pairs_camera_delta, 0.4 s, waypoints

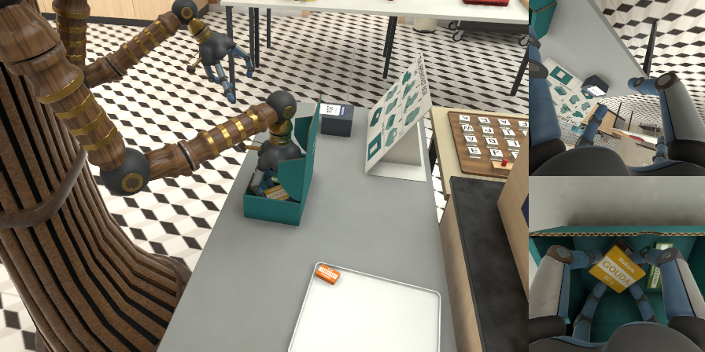R 43 47 1270, 0 80 60, 86 -31 41, 82, tips 0 -50 179, 47 0 179, 0 52 179, -45 0 179. L -91 -338 1491, 55 62 56, -83 37 41, 61, tips 0 41 179, 146 0 157, 0 -40 179, -146 0 158. Base. Camera 841, 0 -80 -60

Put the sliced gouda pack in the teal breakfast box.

R: position x=+0 y=-1 z=-1 rotation rx=+0.0 ry=-0.3 rz=-0.2 grip=+10 thumb thumb_x=+0 thumb_y=-6 thumb_z=+0 index index_x=+9 index_y=+0 index_z=+0 middle middle_x=+0 middle_y=+6 middle_z=+0 ring ring_x=-11 ring_y=+0 ring_z=+0 | L: position x=+0 y=+0 z=+0 rotation rx=+0.1 ry=+0.0 rz=+0.0 grip=-1 thumb thumb_x=+0 thumb_y=+0 thumb_z=+0 index index_x=+0 index_y=+0 index_z=+0 middle middle_x=+0 middle_y=+0 middle_z=+0 ring ring_x=+0 ring_y=+0 ring_z=+0 | base forward=+0 left=+0 turn_left=+0.0
